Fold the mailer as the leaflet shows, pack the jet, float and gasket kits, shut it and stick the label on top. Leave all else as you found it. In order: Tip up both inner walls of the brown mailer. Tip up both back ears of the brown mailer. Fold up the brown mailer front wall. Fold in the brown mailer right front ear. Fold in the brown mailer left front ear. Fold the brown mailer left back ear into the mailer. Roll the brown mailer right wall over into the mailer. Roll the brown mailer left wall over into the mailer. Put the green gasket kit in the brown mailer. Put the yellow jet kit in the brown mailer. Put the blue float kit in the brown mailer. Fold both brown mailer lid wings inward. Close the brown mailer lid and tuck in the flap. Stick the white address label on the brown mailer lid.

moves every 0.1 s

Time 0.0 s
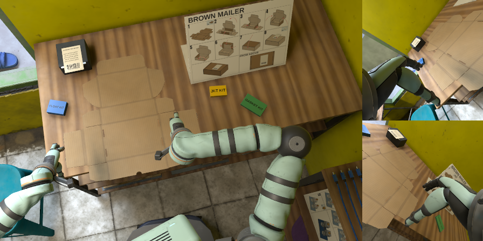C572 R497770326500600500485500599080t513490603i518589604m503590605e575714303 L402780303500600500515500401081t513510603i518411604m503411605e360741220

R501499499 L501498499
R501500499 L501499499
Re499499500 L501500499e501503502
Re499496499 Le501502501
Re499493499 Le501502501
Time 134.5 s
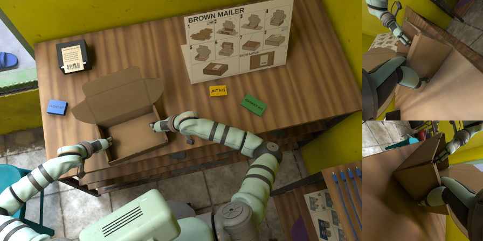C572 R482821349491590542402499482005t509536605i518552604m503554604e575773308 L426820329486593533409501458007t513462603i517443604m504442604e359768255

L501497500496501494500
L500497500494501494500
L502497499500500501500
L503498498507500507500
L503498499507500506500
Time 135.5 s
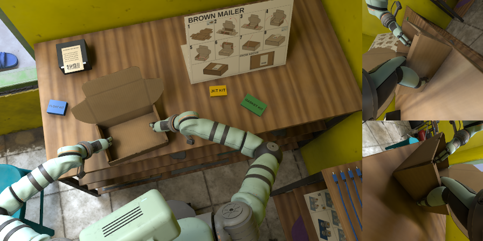C572 R482821349491590542402499482005t509535605i518551604m503554604e575773308 L426820329486593533409501458007t513461603i517443604m504442604e359768255

L501497500496501494500
L501496500495501494500
L502497500500500500500
L503499499507500507500
L503499498507500506500t505477487i500513496m499505498e502504500
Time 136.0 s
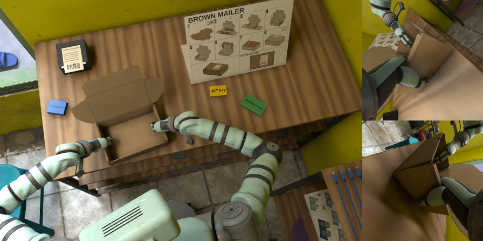C572 R482821349491590542402499482005t509535605i518551604m503554604e575773308 L426820329486594532409501458006t513461603i517444604m504442604e359767256

L503498498503500502500
Lt504477487
Li500512496
L502498500502500501500t503480489i500510497m500503499
L502502499507501504500t503483491i500508497m500502499
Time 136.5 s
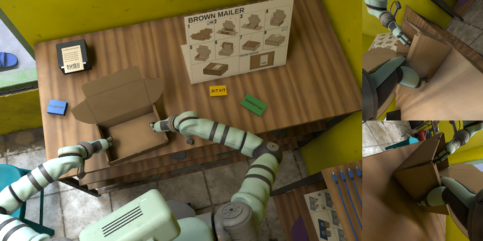C572 R482821349491590542402499482005t509535605i518551604m503554604e575773308 L426820329484593534409499458006t513461603i518444604m503443604e359767256

L503505498513501507500t502486493i499506498m500501499
L503507497513500507500t502487494i499505499m500500499
L501509497511500505500t502485493m501499500
R499499499499500500500 L500511497508501503500t502485493
L499513498506501502500t502485493i500502499m501499501
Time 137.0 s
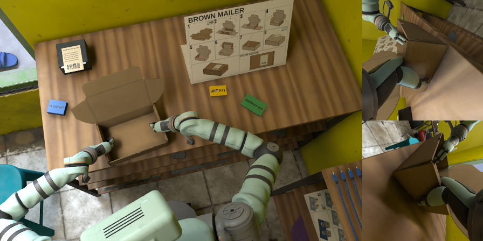C572 R483821349491590542402499482005t509535605i518551604m503554604e574773308 L427820329475585547410498457007t512464604i518447604m503443603e361773252

L499512498t502486494m500499501
Li500501500
hold
hold
hold
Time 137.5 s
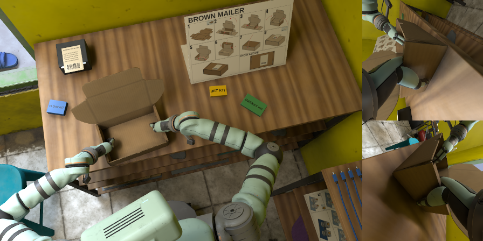C572 R483821349491591542402499482005t509535605i518551604m503554604e574773308 L427821329475585547410497456008t511465603i518447604m504442604e361774252

Lt503486494i500501499
hold
L498510499505502501500
R499500499500499500500 L499507499501500498500
R500500498500498500500 L499504500497498496500
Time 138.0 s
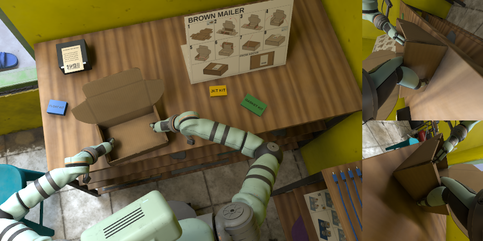C572 R483821349491591542402499481005t509535605i518551604m503554604e574772308 L427821328475586544410497456008t510464603i518447603m504442604e361773253

R501500498500497500500 L500500501496497495500t504487495
R503501498500497501500 L502497502495497495500i500501500
R508501498500499501500 L507497504
R513501498500502500500 L513498505500502498500t504488496i500504500m500501500
R518501499500503500500 L518498507501504499500i499505499
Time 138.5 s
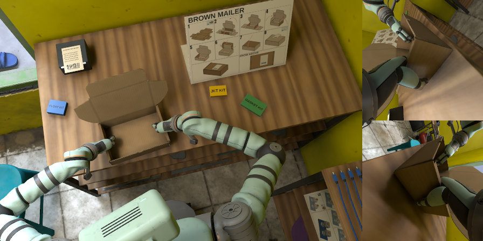C572 R486821349491590542402499480005t509535605i518551604m503553604e577771307 L429821330480591537412500453007t511462603i518445604m504442604e362772256

R521501499500503501500e514500489 L521498508501504500500m500502500
R523501499500503501500 L522498509501504500500t503487495i499505499m500502500
R523501499500503501500 L521498509500504500500
R520501499500503500500 L519499507500503500500t503486495
R516501500500503500500 L516499506500503500500i500506498
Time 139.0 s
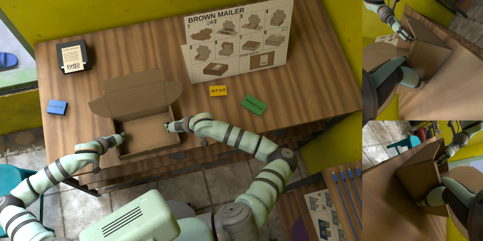C572 R497821349494590542401499487005t509535605i518551604m503553604e586769301 L439821335482591538409500459006t510462603i517446604m504443604e368775264

R513501500500503501500 L513499505500503500500
R509501499500502501500t505511497i499496499m501497499 L509499504501503500500t503491496i500504498
Rt501503500i500499500m500499500 L506499501t501497499i500501500m500501500
R501501499t500499500i500501500m500501500 L503499500500501500500t500501500i500499500m500499500
Rt500499500i500502500m499502500 Lt500501500i500498501m500498500
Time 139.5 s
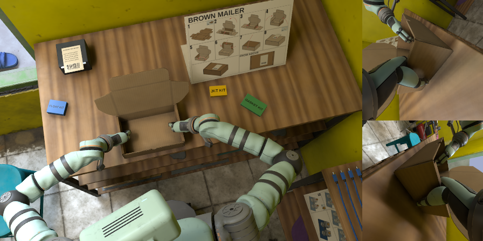C572 R501821349495591542400499490006t509533606i517551604m503553604e588768300 L443821337484591539407500462007t510463604i517445604m504443604e371775268

Rt501499499i500503500m500503500 Lt500501499i500497500m500497500
Rt501498499i500503500m500503500 Lt500501499i500497500m500497500
Rt501492499i500507501m500507501 L500498499t501508500i500493500m500493500
Rt503482498i500512501m500511501 Lt502519500i500492501m500493501
Rt503485499m500509501 Lt503517501i500495501m500495501
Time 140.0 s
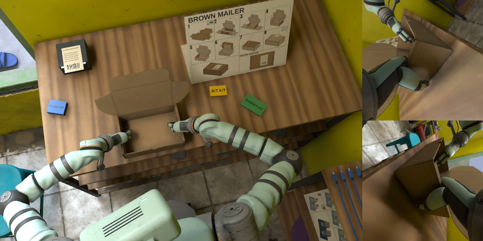C572 R501822349495591542401499490021t510526605i517559605m503561604e588768300 L443821337484591539407500463022t510471604i517438605m503436605e371775268

Rt502491500i500506501m500504501 Lt502511500i500499500m500499500
Ri500500501m500499500 Lt501504500i500502500m500502500
R501499499i500497500m500497500 L500498499i500503500m500504500
R501496499i500496500m500496500 L500495499m500504500
R500490500t501501500 L500489499
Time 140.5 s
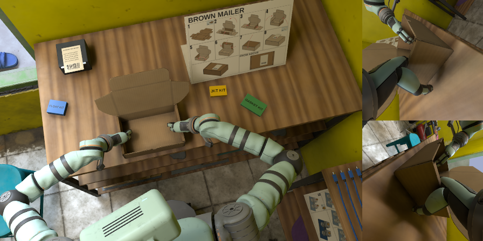C572 R501821349495591542401499490034t512517605i517563605m503564605e589768300 L443820337484591539407500463033t512482604i517438605m503436605e370774268

R500480500500501501500 L500480499500500499500m500502500
R503465500499502503500 L497465499500498497500
R505455501498503504500 L493456498500497495500
R507460502498502504500 L491460498500498495500
R509468502498502504500 L489468498500498496500
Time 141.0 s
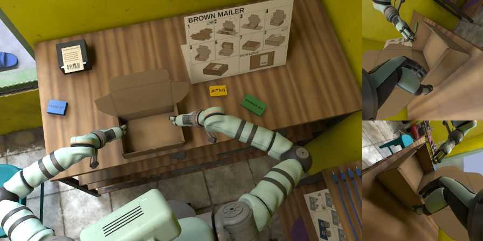C572 R503804350492591540400494493031t513518605i517561605m503561605e593757300 L440802336488591539409505460031t512483604i517439605m503439605e365765268

R510472503499502503500 L488472498500498497500
R511473504499501503500 L486473498500498497500
R514475505498501503500 L483476497500499497500
R517477506498502503500 L480479496499499496500
R517478506499502503500 L479479496499498496500
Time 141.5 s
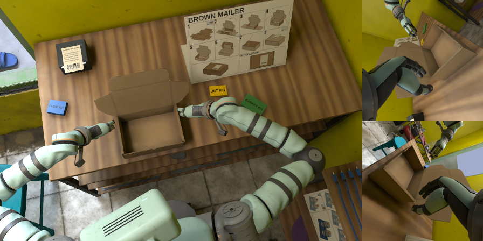C572 R510790353487592537401488497031t513518605i517561605m503561605e598747298 L432789335493592538410511457031t512483604i517439605m503439605e358754263

R519479506499502503500 L478479496500498497500
R525479508498503504500 L473480496500497496500
R527480509498503504500 L470482496500497495500
R516488506 L481488497
R505496501499500501500 L494496498
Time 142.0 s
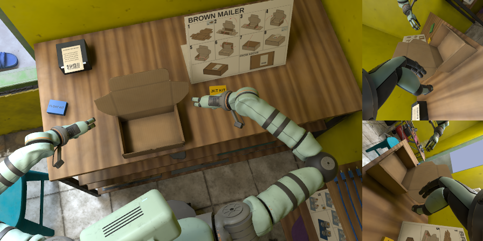C572 R521780357483592535402482501031t513518605i517561605m503561605e603741292 L419780333498592538413517453031t512483604i517439605m503439605e351745252

R501499500
hold
hold
hold
R499498497
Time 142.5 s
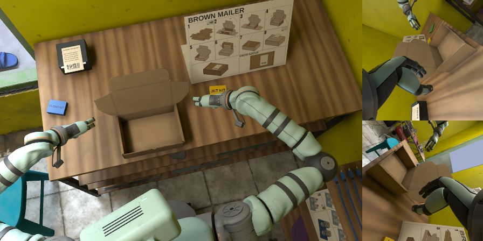C572 R522780357483592535402481501031t513518605i517561605m503561605e603741292 L419780333498593538413517453031t512483604i517439605m503439605e351745252

L499499498
hold
hold
R501500499500502500500t500499500
R506502501499508499500t500494500i500506500m500506500
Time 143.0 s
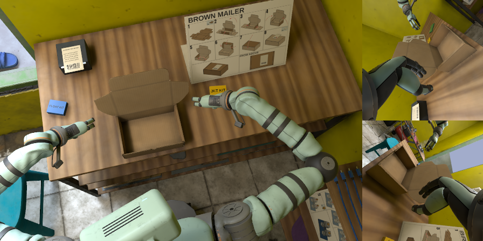C572 R522780357483592535402481503031t513518605i517561605m503561605e603741292 L419780333498593538413517453031t512483604i517439605m503439605e351745252

R512506503498515499500t500488500i500511500m500512500
R518511505497521501500t500484500i500516500m500517500
R524515508497525503500t500481500i500518500m500518500
R528517510497527503500t500484499i500515500m500515500
R530518509497528504500
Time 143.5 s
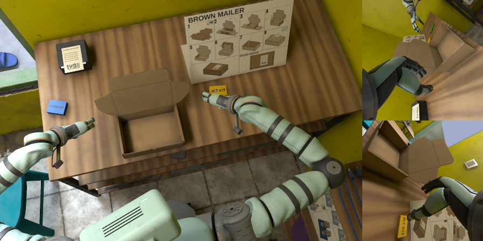C572 R533788361495594533412480542073t513496605i517583606m503582605e606736287 L419780333498592538413517453031t512483604i517439605m503439605e351745252

R531518508496529504500i500504499
R532518507495529504500
R533519506495529504500
R533519505495528504500e503519491
R532519504494528504500
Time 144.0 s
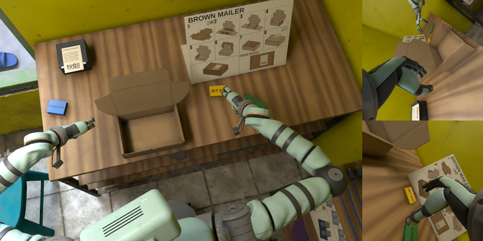C572 R551799366503597524448480583080t513492604i517586605m503586605e609742282 L419780333498593538413517453031t512483604i517439605m503439605e351745252

R529518503494527504500
R517510501497517502500
hold
R500499499500501500500
hold
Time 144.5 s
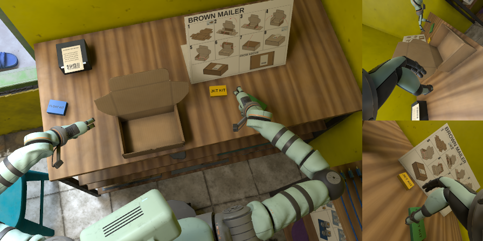C572 R559804367504598518472484595080t513492604i517586605m503586605e609746280 L419780333498593538413517453031t512483604i517439605m503439605e351745252

R501499499500501500500
R505502500499506501500
R510506502498512501500
R512508503497515502500
R512508503497515502500
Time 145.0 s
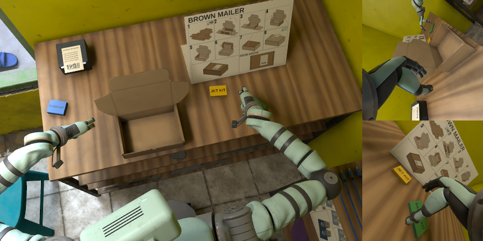C572 R563808368504599513490487599080t513492604i517586605m503586605e608750281 L419780333498593538413517453031t512483604i517439605m503439605e351745252

R511507503497514502500
R510507504498514502500
R510507504498515501500
R510506504498515501500
R509506503498514502500
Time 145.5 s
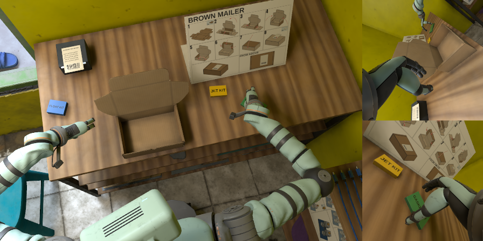C572 R569813370504600508518492598080t513492604i517586605m503586605e605756283 L419780333498593538413517453031t512483604i517439605m503439605e351745252

R509505503498514502500
R509505503498514501500
R509505503498514501500
R509503503498514501500
R509502502498513502500
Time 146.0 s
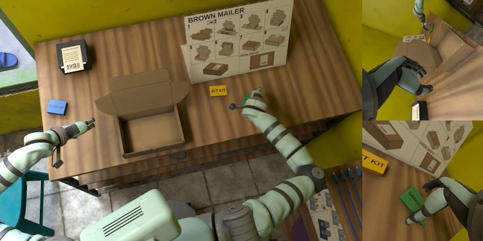C572 R574816372502600502544497590080t513492604i517586605m503586605e602760286 L419780333498593538413517453031t512483604i517439605m503439605e351745252

R510502501498512501500
R509503500498512501500
R505508500499508501500
R503513500t500505501i500495501m501497500
R501512499t500507501i500493501m501495500
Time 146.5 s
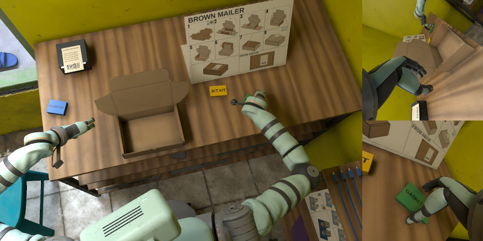C572 R577821373500600500556500583078t513494604i517584605m503585605e600764288 L419780333498593538413517453031t512483604i517439605m503439605e351745252

R500507499
R500503499t500504500i500496500m500495500
Ri500499500m500499500
Rt500506500i500497500m500498500
Rt500502500i500497500m500496500
Rt500504500m500495500
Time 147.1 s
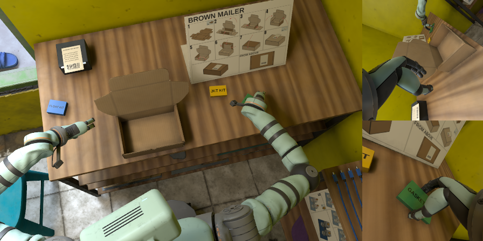C572 R577823373500600500556500583062t513502605i517577606m504578605e599765288 L419780333498593538413517453031t512483604i517439605m503439605e351745252

Rt500503500i500497500m500495500
Ri500497500m500495500
Rt500503500i500496500m500495500
Rt500503500
Rt500499500i500501500m499500500
Rt500503500i500499500m500499500
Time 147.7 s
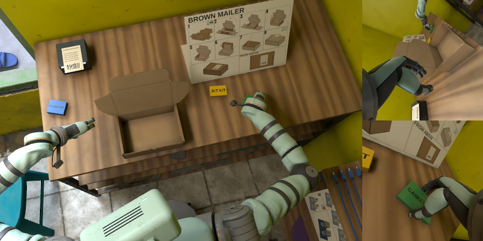C572 R577823373500600500556500583056t513505605i517573606m504573605e599765288 L419780333498593538413517453031t512483604i517439605m503439605e351745252

Rt500508500i500496500m500498500
Rt500511500i500494500m500496500
hold
Rt500510499i500493499m500495499
hold
Ri500493500m500495499
hold
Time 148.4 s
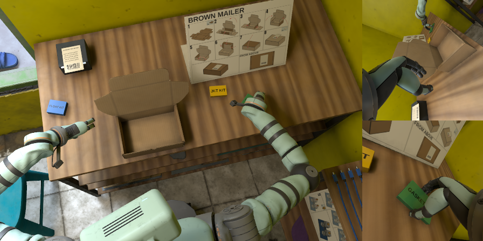C572 R577823373500600500556500583053t513506604i517572605m503572605e599765288 L419780333498593538413517453031t512483604i517439605m503439605e351745252

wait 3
R499497499
hold
R500498499
hold
hold
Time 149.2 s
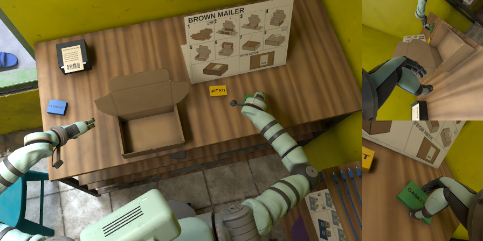C572 R577823373500600500556500583053t513506604i517572605m503572605e599765288 L419780333498593538413517453031t512483604i517439605m503439605e351745252

R499487499
R497475498500500499500
R490465494499498499500
R480460490499495499500
R465464486499492499500e501485507
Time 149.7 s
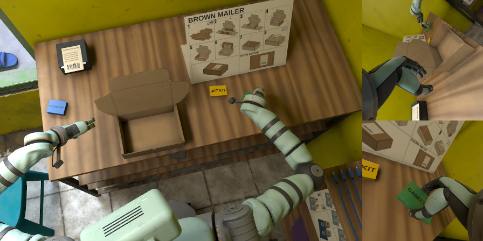C572 R573809371501600500553500585053t513506604i517572605m503572605e601759288 L419780333498593538413517453031t512483604i517439605m503439605e351745252

R452473483499490499500
R445481483498489500500
R442486483498488501500
R441488483498487502500
R442490483498487502500
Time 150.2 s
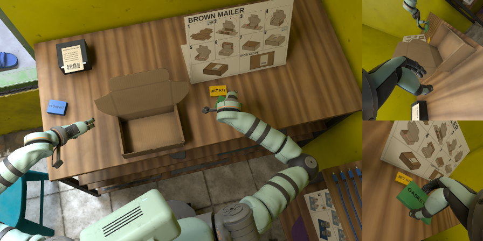C572 R543799362502600498534502594053t513506604i517572605m503572605e596759296 L419780333498593538413517453031t512483604i517439605m503439605e351745252

R442492482499487502500
R443492481499487501500
R443492479499486501500
R444493478500485501500
R445495479501484501500
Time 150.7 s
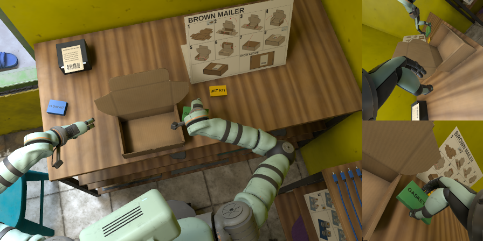C572 R512796351501600497508503600053t513506604i517572605m503572605e581765308 L419780333498593538413517453031t512483604i517439605m503439605e351745252

R445498479501484501500
R445505480501485500500
R449513484501486500500
R465526491501489501500
R482537499501493502500
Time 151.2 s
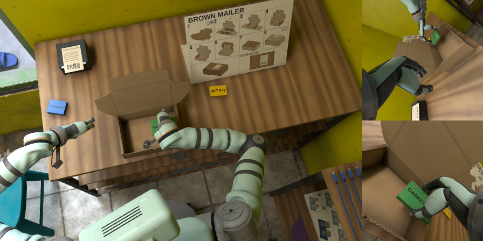C572 R485802342502600500481501598053t513506604i517572605m503572605e562773314 L418780333498593538413517453031t512483604i517439605m503439605e351745252

R495538502
R502533503500499501500
R503526503
R502520501500500501500
R502513500
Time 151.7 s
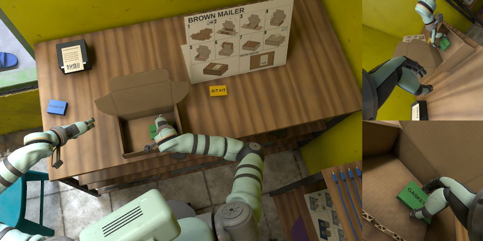C572 R483820343501600500478501598053t513506604i517572605m503572605e562780309 L419780333498593538413517453031t512483604i517439605m503439605e351745252

R502507500
R501502500
R501500499
R501499499
hold
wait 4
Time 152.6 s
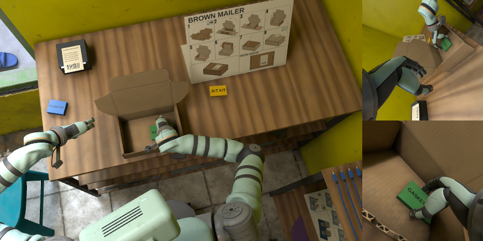C572 R483822343500600500478500598053t513506604i517572605m503572605e562781308 L419780333498593538413517453031t512483604i517439605m503439605e351745252

R502498500
hold
R501499499
hold
Rt500505500i500497500m500498500
Rt501500500i500499500m500499500
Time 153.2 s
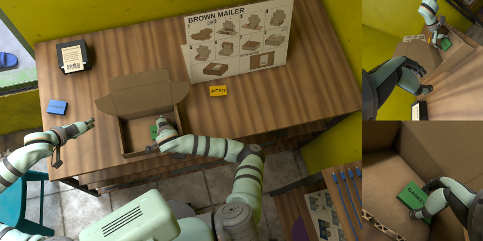C572 R483822344500600500478500598054t513506604i517572605m503572605e563781308 L419780333498593538413517453031t512483604i517439605m503439605e351745252

Rt500499500i500501500m500501500
Rt500499500i500502500m500502500
Rt500498500i500503500m500503500
Rt500498500i500503500m500503500
Rt500494500i500506500m500506500
Rt500496500
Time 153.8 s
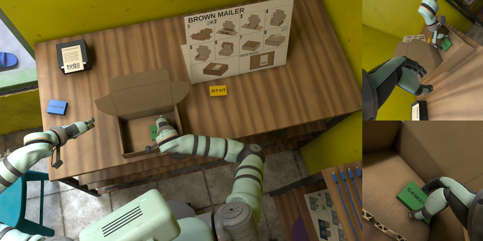C572 R483822344500600500478500598061t513502604i517576606m503576605e562781308 L419780333498593538413517453031t512483604i517439605m503439605e351745252

hold
hold
R501493499t500499500
R501482498
R503470497
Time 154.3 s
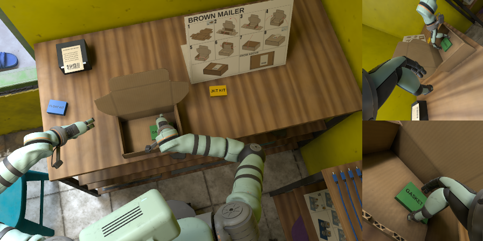C572 R483819343500600500478500598068t513499604i517580606m503580605e563780308 L419780333498593538413517453031t512483604i517439605m503439605e351745252

R507459497
R516453498e512478510
R527452502e523471508 Le501505500
R539460506
R549473511500501500500
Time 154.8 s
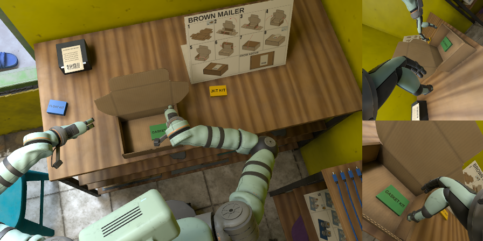C572 R492797344500600500478500598069t513498604i517580606m503580605e573768311 L419780333498592538413517453031t512483604i517439605m503439605e351746252

R554484517
R556492521500502499500
R552499527499503498500
R545504535498505496500
R539506542498506497500
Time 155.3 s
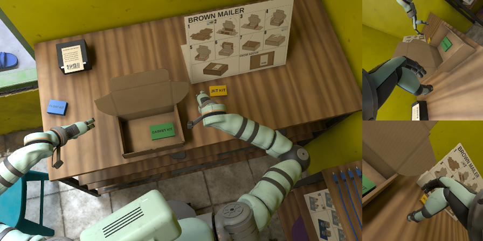C572 R523793359503600498483502599069t513498604i517580606m503580605e591759302 L419780333498592538413517453031t512483604i517439605m503439605e351746252

R534507546499505499500
R531511547501504501500
R530517545502503502500
R523516532502502502500
R510508513
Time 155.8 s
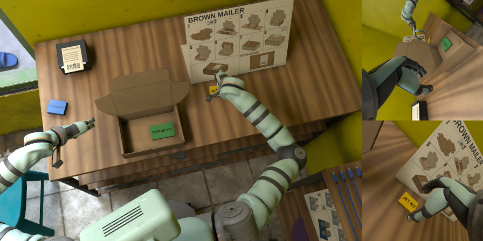C572 R539800383500600497490503599069t513498604i517580606m503580605e589761303 L419780333498593538413517453031t512483604i517439605m503439605e351746252

R501501502
hold
hold
hold
hold
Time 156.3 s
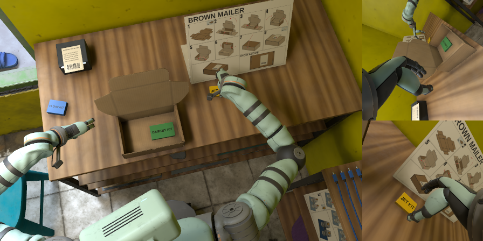C572 R540801384500600498490502599069t513498604i517580606m503580605e589761303 L419780333498593538413517453031t512483604i517439605m503439605e351746252

R499500499
hold
hold
R499498499
hold
